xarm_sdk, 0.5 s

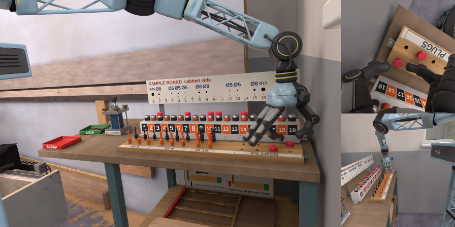R 368 -792 45, -7 -4 -100, -15 99 -3, 36, tips 0 -31 158, 30 124 157, 0 29 160, -30 125 157. Base. Camera -398 -556 311, 97 16 -20, 14 -98 -10
arm.set_servo_cartesian([367.5, -792.5, 45.1, -178.5, -4.1, -171.4])
arm.set_gripper_position(203)
arm.move_thumb(0.0, -31.0, 157.6)
arm.move_index(30.3, 124.4, 157.1)
arm.move_middle(0.0, 28.7, 159.8)
arm.move_ring(-30.3, 124.7, 157.0)
base.move(0.0, 0.0, 0.0)

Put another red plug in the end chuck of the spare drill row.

arm.set_servo_cartesian([368.1, -792.4, 36.0, -178.4, -4.1, -171.3])
arm.set_gripper_position(179)
arm.move_thumb(0.0, -27.5, 157.6)
arm.move_index(30.3, 124.3, 157.2)
arm.move_middle(0.0, 25.8, 159.8)
arm.move_ring(-30.3, 125.1, 157.1)
